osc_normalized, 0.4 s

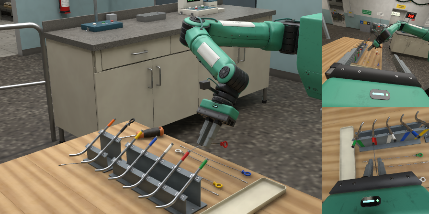R 715 -37 950, 61 8 -79, 13 -99 0, 14. L 601 291 1124, 21 -98 -7, -98 -20 -3, 110. Camera 1505 825 1492, -56 -75 -35, -80 60 -2

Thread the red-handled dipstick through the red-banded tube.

[-0.070, -0.005, -0.010, 0.023, -0.163, 0.031, 0.75, 0.000, 0.000, 0.000, 0.000, 0.000, 0.000, -1.00]
